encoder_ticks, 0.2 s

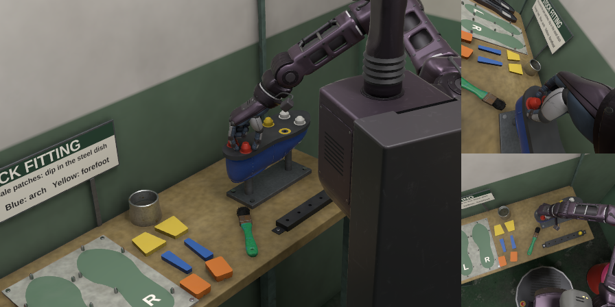R joints 109 16 -126 100 99 -21 8, 470 81 161, 0 0 -100, 32 95 0, 17, tips 13 19 105, 13 60 105, 6 37 62, -8 34 56, -18 33 50. Torso joints 699. Base. Camera -838 569 959, 82 -28 -50, -35 -93 -5
3287,2226,612,3189,3176,1813,2140,17,13,19,105,13,60,105,6,37,62,-8,34,56,-18,33,50,699,0,0,2048

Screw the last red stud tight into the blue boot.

3157,2267,785,3094,3353,1619,1710,17,12,19,105,13,60,105,6,37,62,-8,34,55,-18,33,50,699,0,0,2048
